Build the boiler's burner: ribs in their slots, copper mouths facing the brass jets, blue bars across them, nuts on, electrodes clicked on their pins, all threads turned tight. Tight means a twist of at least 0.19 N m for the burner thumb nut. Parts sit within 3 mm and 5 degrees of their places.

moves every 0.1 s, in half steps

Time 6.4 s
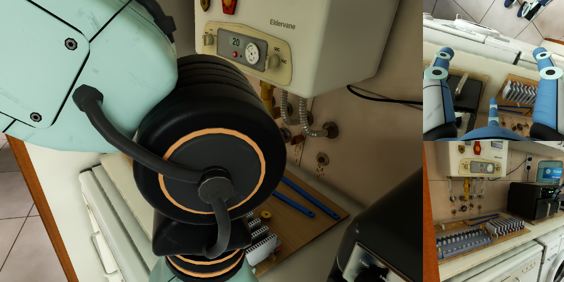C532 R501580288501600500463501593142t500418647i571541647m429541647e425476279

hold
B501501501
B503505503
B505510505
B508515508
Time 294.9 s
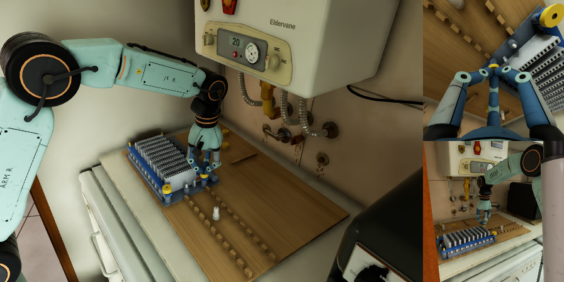C532 R498622418498600502434497575005t500490646i510506646m491506646e433535367

R498516501497610503500t500498502m499499501
R500516502497612505500
R500516502497614505500i499499501
R500516502495614503500
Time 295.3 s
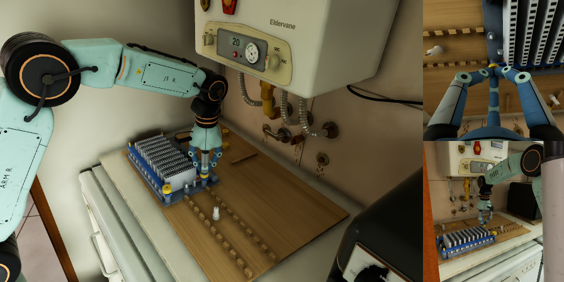C532 R498622418498600502500498600004t500490646i509505647m492506646e433535367

R498516501495612503500i499500500
R500516502497610503500t500498501i500501500m498499501
R500516502497612503500
R500516502497610503500t500498501
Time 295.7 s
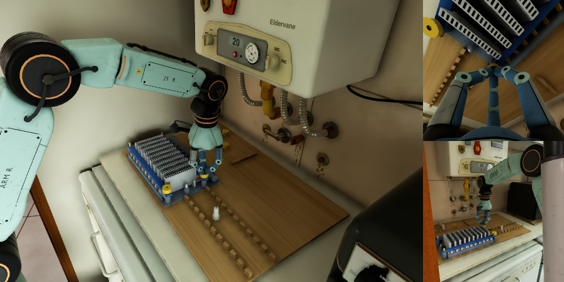C532 R498622418497600502580501560004t500490647i509505647m492505646e433535367

R500516502497610503500i501501500m497499501
R500516502495614503500m497500501
R500516502495614503500
R500516500495614503500
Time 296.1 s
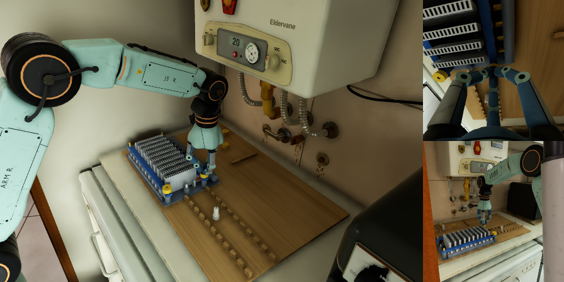C532 R498622418497600502598503483004t500490647i509505646m492505646e433535367

R500516500496612501500
R500516500496612501500i501502501
R500514500495612503500m496500502
R502514500495612503500t500498501
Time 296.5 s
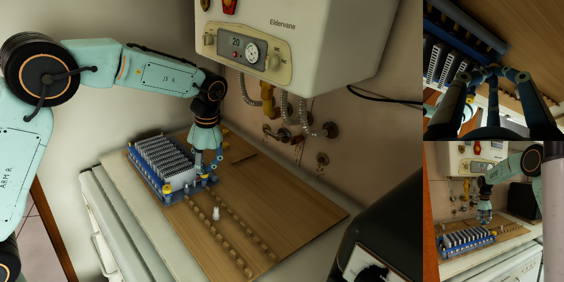C532 R497622418497600502563503423004t500490647i510504646m492505646e433535367

R502516500495612503500
R500516500495614503500
R500514500495614503500t500497501i499504502
R500514498493614503500i499505502
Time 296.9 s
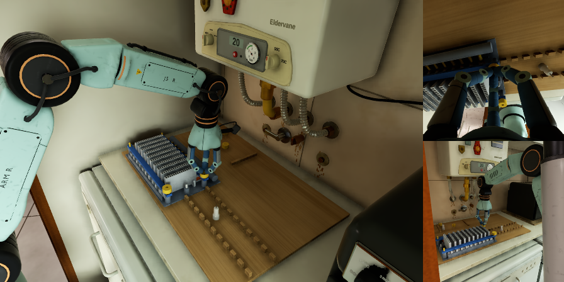C532 R497622418497600503487502401004t500490646i510503646m492505646e433535367

R500514498495606503500m495501502
R500514500497568503500i500507502
R498514500t500499500i500508502
Rt500501500i501509503
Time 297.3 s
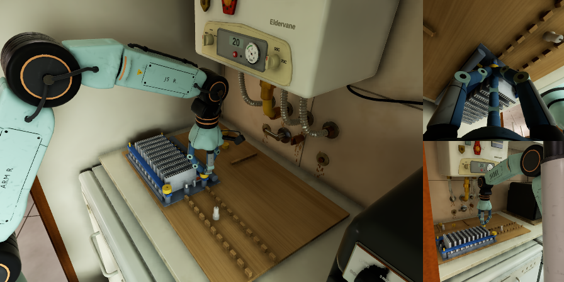C532 R498622418497600503433500426004t500488647i508502645m492506646e433535367

R498514500498502500500m494500503
Ri502510503
hold
R498512500i504509503m493500503
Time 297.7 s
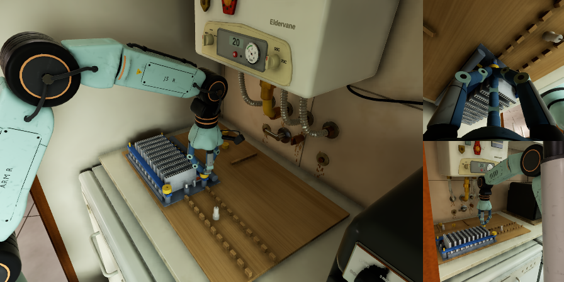C532 R498622418498600502433500426004t500488647i507504646m492506646e433535367

R498502500t500501499i504509503
R498494501500494502500i505509503
R498492501502458500500t500501499i505506503
R500496500502418499500i502499501m501500500
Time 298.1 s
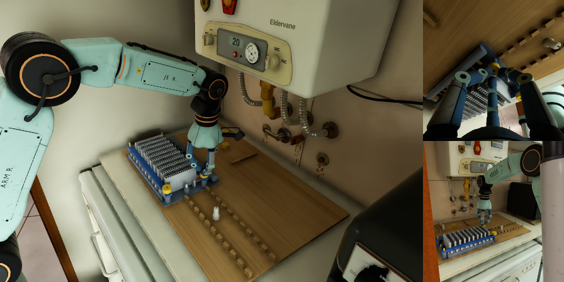C532 R497621418497600502451500413012t500490646i511513649m486505649e433535367

R500498498504398499500i499494498m504500498
R500500500504396499500i498493498m505500498
R500500500505396497500
R500500500505392497500
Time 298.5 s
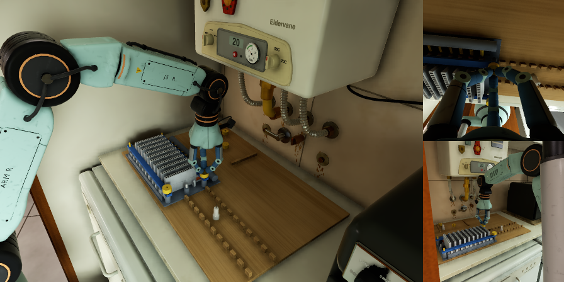C532 R498621418497600502527503404006t500490646i510506647m490506647e433535367

R500500500502394499500t500500501
R500502500502396499500
R500502500504394499500
R500502500504402499500
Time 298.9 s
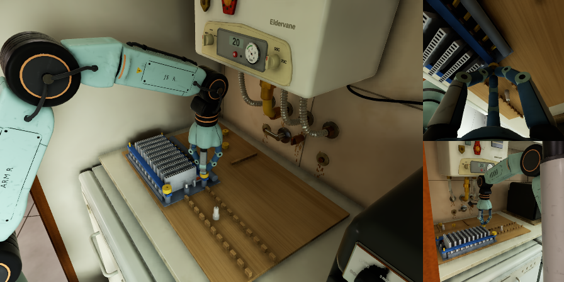C532 R497621418497600502582504443006t500490647i509505647m491505647e433535367

R500512500502436499500
R500520500500484500500
R500516500500536502500
R500516500498574501500
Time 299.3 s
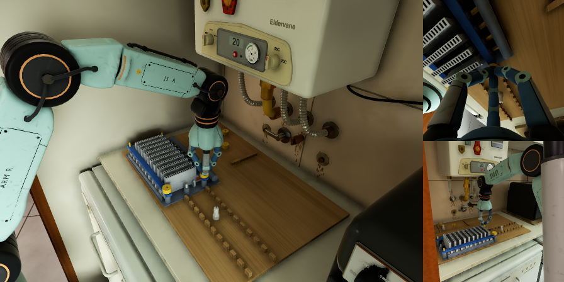C532 R498622418497600502587503451004t500490647i510504646m492505646e433535367

R500516500495590503500t500499500
R498514501495588503500t500493500i504505501m493503501
R498506501496558499500t500482500i513511501m483508501
R498498500495524495500t500480500i515513501m481509501
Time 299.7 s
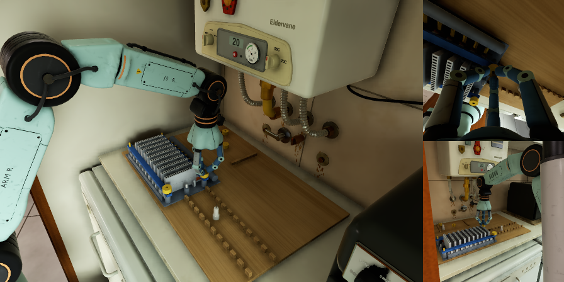C532 R497622418499600501553501415021t500479646i515508645m485509646e433535367

R500496500t500487500i516513501m482508501
Rt500499500i506504500m495502500
Rt500504501i499498501m502499501
hold
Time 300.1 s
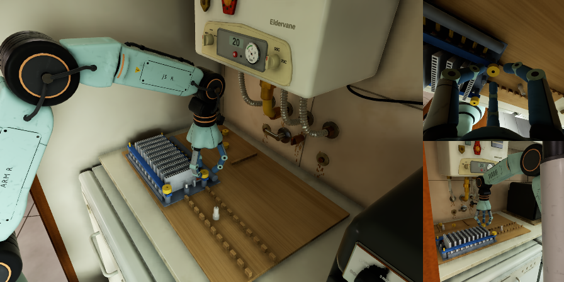C532 R498622418500600500552500415039t500474646i524515646m476514646e432535367

Ri497497500m504498500
hold
R500502500
R498510500
R498520500
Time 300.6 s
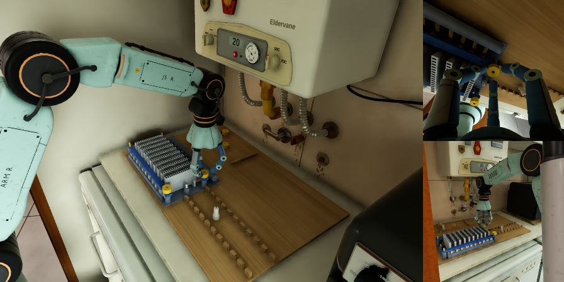C532 R497623418500600500552500415033t500476647i521512646m479512647e432535367

R498518500
R500512500
R500506500
hold
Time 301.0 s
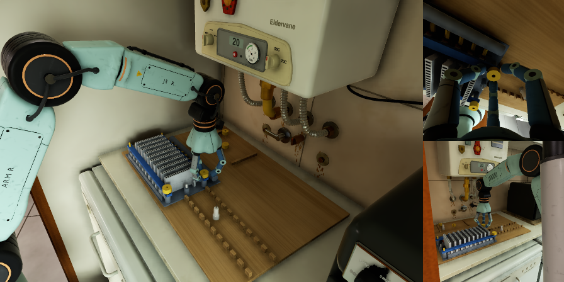C532 R497626418500600500552500415033t500476647i521512646m479512647e433535368

hold
Rt500506500i496498500m504498500
hold
Rt500506500i496498500m504498500
Rt500501500i496498500m505498500
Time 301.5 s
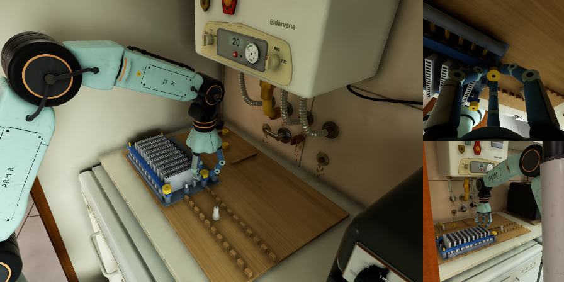C532 R497626418500600500552500415024t500481647i518510646m483510647e433535368

Rt500500499i496498500m504498500
Rt500502499i500499500m501500500
Rt500509497i494496497m506496497
Rt500514495i487493493m513493493
Rt500517492i482490489m518490489
Rt500515493i483490490
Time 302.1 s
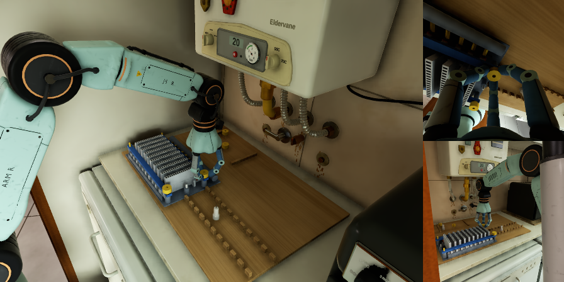C532 R497626418500600500552500415020t500483647i516509646m485509646e433535368

R500500498500512500500
R500500498500536500500m516490490
R500498498500548500500
R500498498500550500500
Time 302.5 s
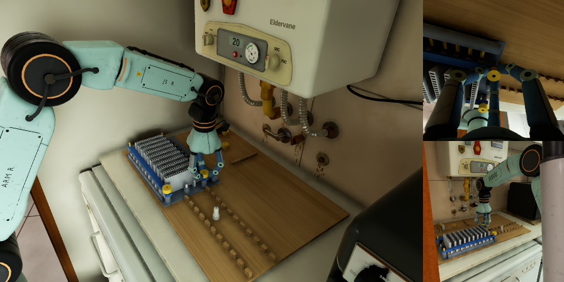C532 R497626418500600500528500404019t500483647i518506646m487510646e433535368

R502500500498546500500i481495491m514488491
R502498500498540500500
R500498498500536500500i479498491m512485491
R500498498500534500500
